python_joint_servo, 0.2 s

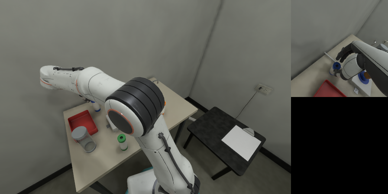R joints -41 21 84 -65 84 88, 633 320 127, 19 14 -97, 59 -81 0, 41, tips 21 35 177, 34 97 178, 9 98 178, -14 57 94, -31 55 84. Torso joints 315. Camera 22 135 609, 72 -21 -67, -28 -96 0
arm.servo_j([-0.723, 0.365, 1.460, -1.133, 1.469, 1.533])
arm.gripper.move(0.041)
arm.move_thumb(0.021, 0.035, 0.177)
arm.move_index(0.034, 0.097, 0.178)
arm.move_middle(0.009, 0.098, 0.178)
arm.move_ring(-0.014, 0.057, 0.094)
arm.move_little(-0.031, 0.055, 0.084)
torso.move(0.315)

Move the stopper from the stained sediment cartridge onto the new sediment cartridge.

arm.servo_j([-0.711, 0.307, 1.462, -1.113, 1.451, 1.392])
arm.gripper.move(0.021)
arm.move_thumb(0.021, 0.045, 0.177)
arm.move_index(0.033, 0.086, 0.178)
arm.move_middle(0.009, 0.086, 0.178)
arm.move_ring(-0.014, 0.057, 0.093)
arm.move_little(-0.030, 0.056, 0.084)
